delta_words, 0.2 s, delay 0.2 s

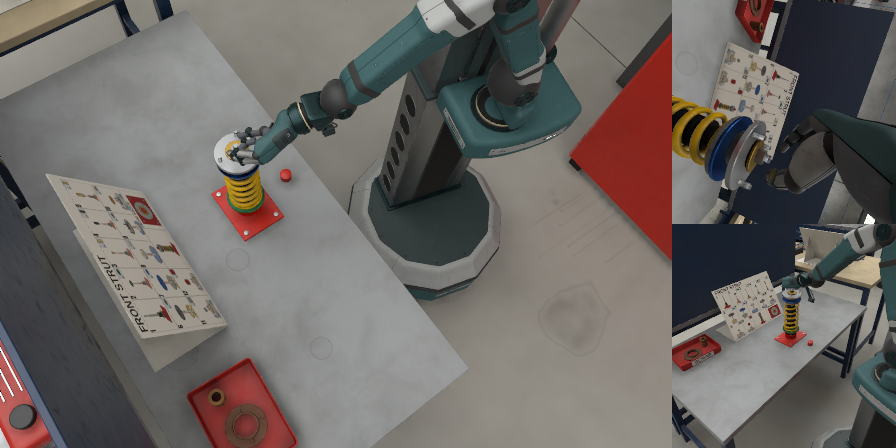R -144 1052 616, -80 50 32, -39 -4 -92, 19, tips 15 23 124, 15 70 125, 7 43 74. Base. Camera 1372, 5 92 39, 100 -6 0

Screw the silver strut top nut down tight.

R near 2 tipaway 0 open 1t500500500i499499500m500500500 B463499537
